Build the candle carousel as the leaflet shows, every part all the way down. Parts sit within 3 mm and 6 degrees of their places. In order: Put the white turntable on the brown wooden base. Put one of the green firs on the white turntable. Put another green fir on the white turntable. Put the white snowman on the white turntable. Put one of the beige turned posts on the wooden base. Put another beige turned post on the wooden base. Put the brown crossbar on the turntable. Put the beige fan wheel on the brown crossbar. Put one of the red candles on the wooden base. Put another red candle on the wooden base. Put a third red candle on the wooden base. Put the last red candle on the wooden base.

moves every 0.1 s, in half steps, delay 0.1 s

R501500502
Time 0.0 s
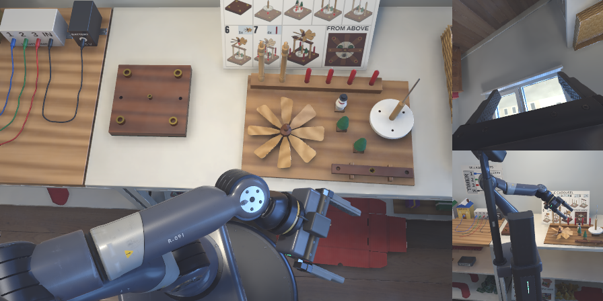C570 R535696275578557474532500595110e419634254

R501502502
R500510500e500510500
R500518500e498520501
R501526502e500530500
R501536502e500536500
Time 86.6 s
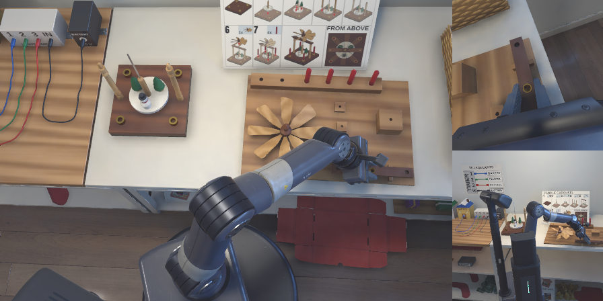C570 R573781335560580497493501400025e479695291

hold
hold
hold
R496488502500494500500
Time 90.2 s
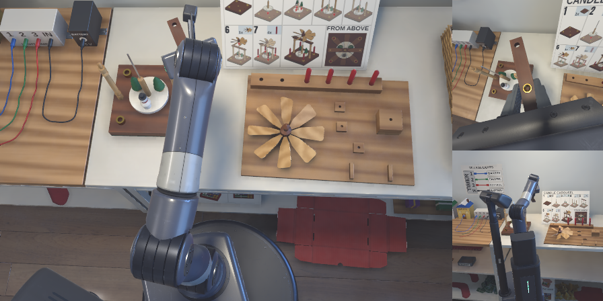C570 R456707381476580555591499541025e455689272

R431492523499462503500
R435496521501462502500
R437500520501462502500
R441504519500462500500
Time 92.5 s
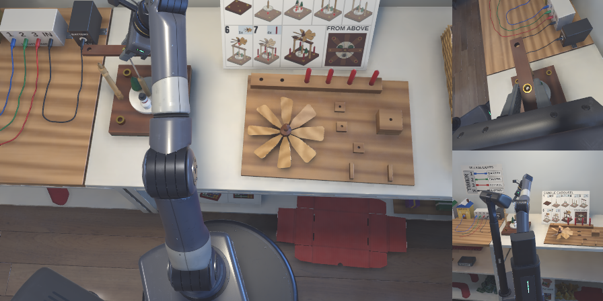C570 R418719391440580503504500600025e454697310

R501508497
R501510497
R502510499
R500510500
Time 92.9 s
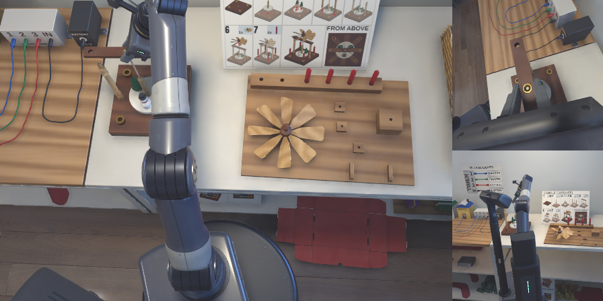C570 R418721391441581502504500600025e454697309

R502510499
R501510497
R501510497
R500510500
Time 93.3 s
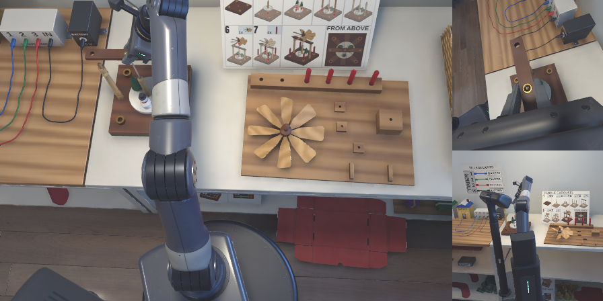C570 R418723391441581502504500600025e454697309

R500510500
R502510499
R502510499
R502510499
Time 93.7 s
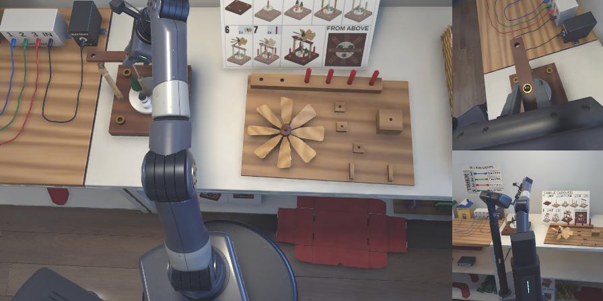C570 R418726391441581502504500600025e454697308

R502510499
R502510499
R501510497
R499510498
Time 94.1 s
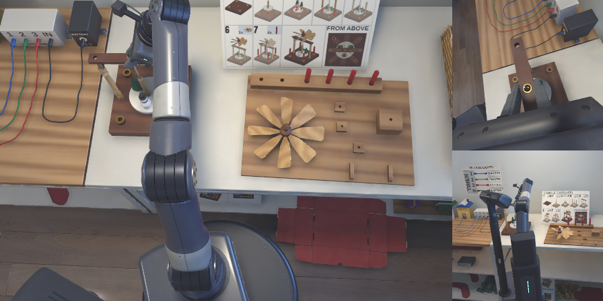C570 R418728392441581502504500600025e454697308

R500508500
R502510499
R502510499
R501510497
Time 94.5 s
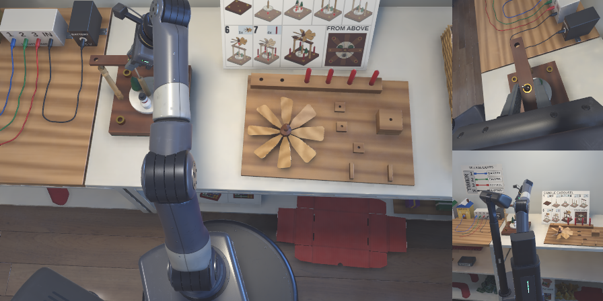C570 R418731392441581502504500600025e454696308

R501510497
R501510497
R500510500
R500508500
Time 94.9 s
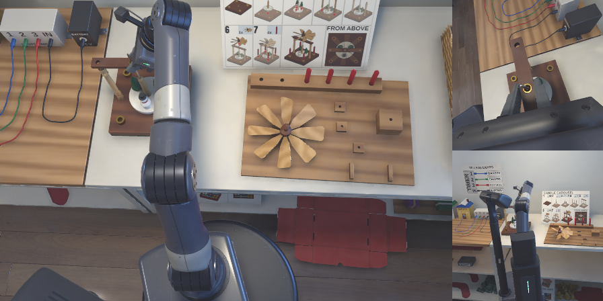C570 R418733392441581502504500600025e454696307

R502510499
R501510497
R501510497
R499510498
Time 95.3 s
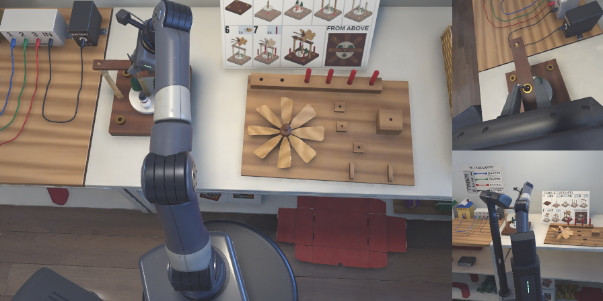C570 R418736392441581502504500600025e454696307

R502510499
hold
hold
hold
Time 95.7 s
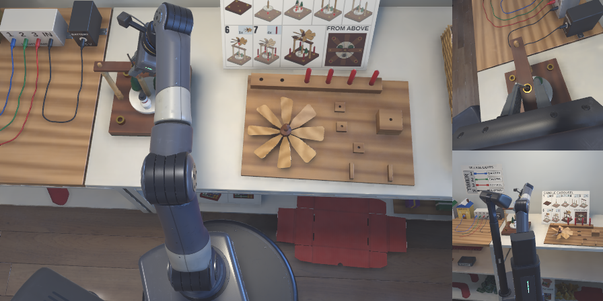C570 R418737392441580502504500600025e454696307

R499500498500500500513
hold
hold
R502498499
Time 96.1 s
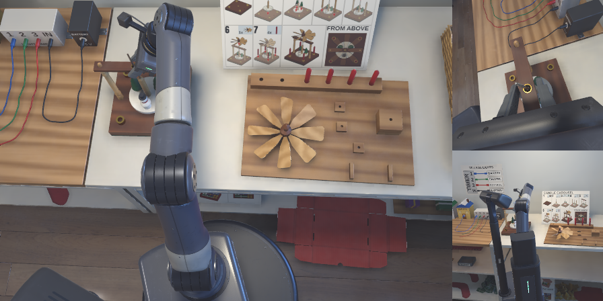C570 R418738392440580502504500600038e454696307

hold
hold
hold
R508488499502504499500
R519476499502510499500
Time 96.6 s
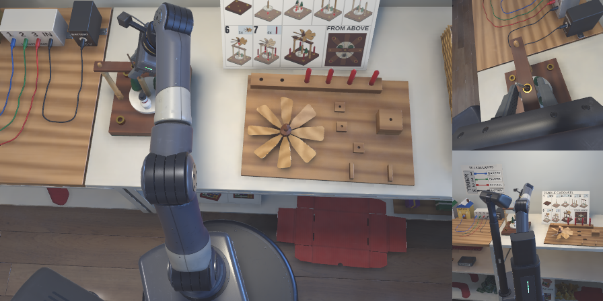C570 R418737392441580502504500600038e454696307

R534460492503520501500
R545448488503528501500
R554440475503532501500
R562442463503534503503
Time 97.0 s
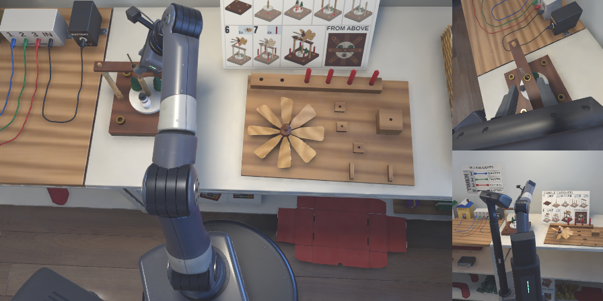C570 R424730390441580512518498598038e456694300

R569446451503536503500
R571454446503538501500
R570474449503538501500
R569494451504536500500
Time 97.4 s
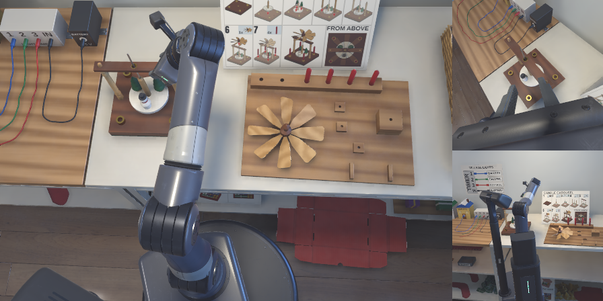C570 R440718379446578531547497588041e457690283

R570508455504536500500
R572518459503536501500
R572528461503538501500
R571534463503538501500
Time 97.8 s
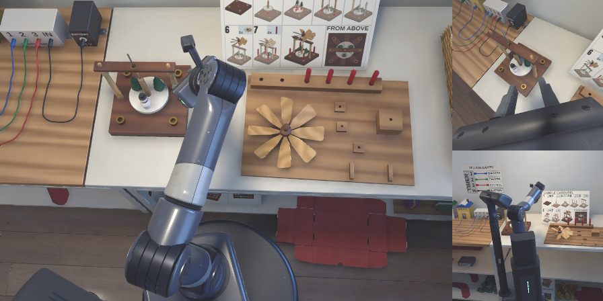C570 R456720370456576547569495572041e453690267

R570538464503536501500
R570542466503536501500
R568544467502538499500
R564542471502536499500
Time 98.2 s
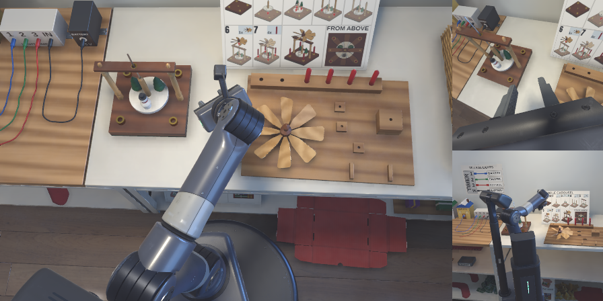C570 R471729363470574560586495550041e446691257

R563542475503536501500
R562540478503538501500
R559540480503538501500
R553538482503538501500
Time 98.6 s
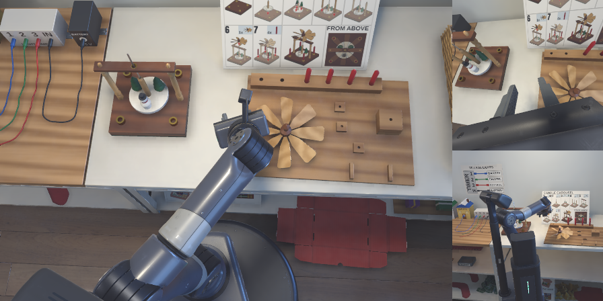C570 R484738357487573567597495524041e439693254

R550536485503538501500
R549536488502536499500
R544534492503536501500
R542534495504538500500
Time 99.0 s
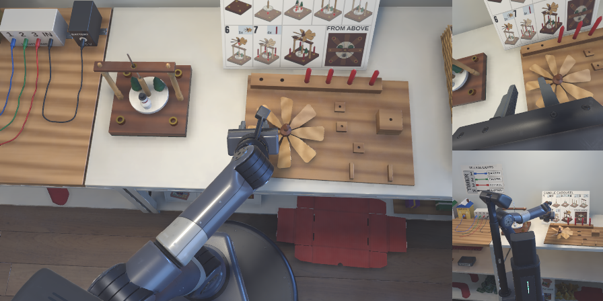C570 R495746354505571570600496497041e436694252

R540534498504538500500
R539534501503538501500
R538534503503536501500
R539536505503536501500
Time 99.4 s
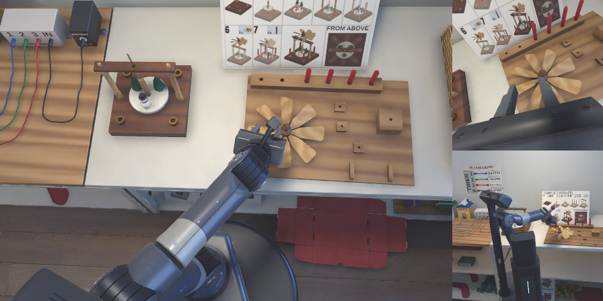C570 R504753354524569568595498469041e437694252

R536536509503534501500
R531534511503530501500
R520524511503522501500
R513516510500514500500
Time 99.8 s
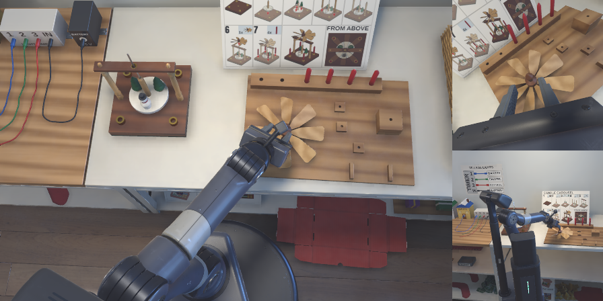C570 R511760356538568562585500448041e442692255

R507508506500506500500
hold
hold
R507512510
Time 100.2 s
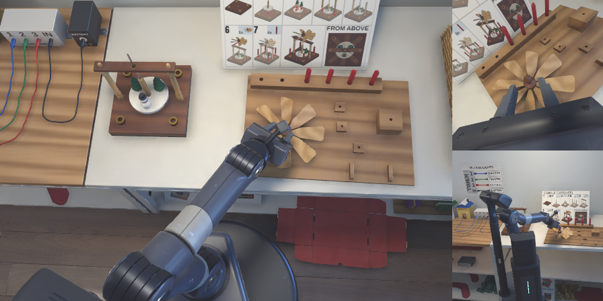C570 R512762357541568561583500444041e444691257

R512524519
R516530523500502500500
R516528523
R512522519
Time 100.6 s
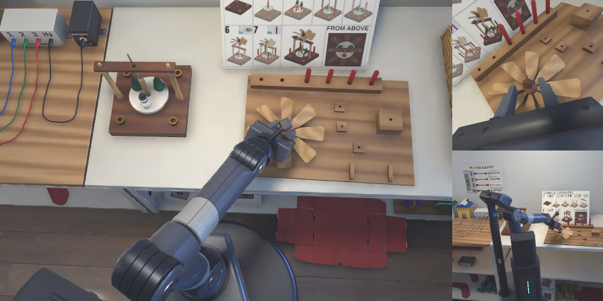C570 R515767361541568561583500444041e448690262

R509514511
hold
hold
R500500500500500500467
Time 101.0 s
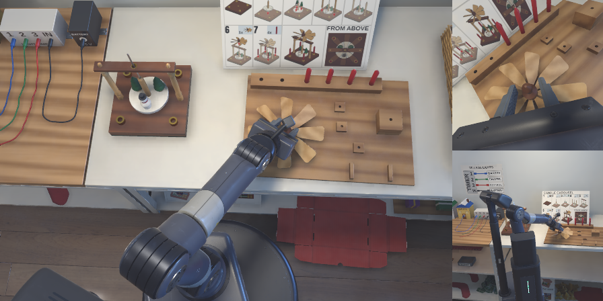C570 R516769364541568561583500444041e451690267

hold
hold
hold
hold
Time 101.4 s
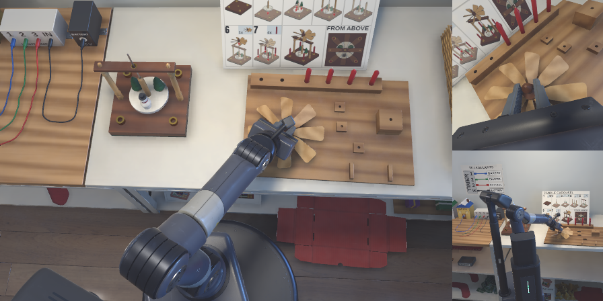C570 R516770364541568561583500444019e451690267

hold
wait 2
R501492502
R501482502
R500470500
